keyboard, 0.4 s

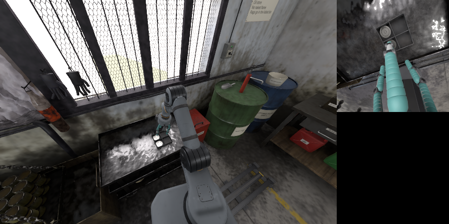R -59 785 617, -18 98 7, 71 8 70, 84. Base. Head -14 42. Camera 1590, 0 67 74, 100 0 0

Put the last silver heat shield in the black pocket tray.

> d41 r84 w1 k2 q2 l7
